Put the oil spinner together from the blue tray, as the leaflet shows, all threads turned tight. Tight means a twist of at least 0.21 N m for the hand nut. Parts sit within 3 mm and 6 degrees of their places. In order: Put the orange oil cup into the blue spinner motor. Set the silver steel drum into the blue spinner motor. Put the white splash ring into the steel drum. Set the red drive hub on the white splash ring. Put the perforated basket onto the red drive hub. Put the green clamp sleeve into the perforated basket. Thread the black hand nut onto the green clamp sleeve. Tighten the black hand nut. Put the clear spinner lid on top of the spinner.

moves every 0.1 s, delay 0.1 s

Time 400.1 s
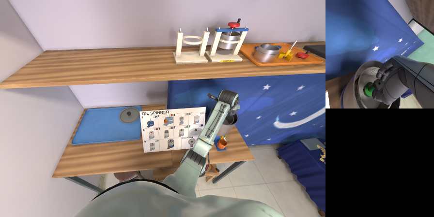C547 R599654379501600499577500564037t520528648i531584650m509585650r487548579e534641299 E470547

R501500500501459501500
R501500499500459501500
R501500499500459501500
R501500500500459502500
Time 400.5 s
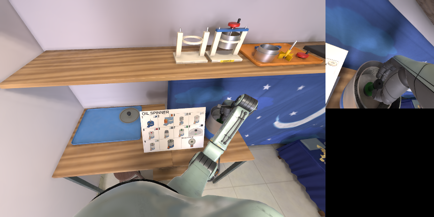C547 R600654379501600499524501597037t520528648i531584650m509585650r487548579e542638295 E470547

R501500500500459502500
R500499500500460501500
R500499500500465501500
R500499500500468501500
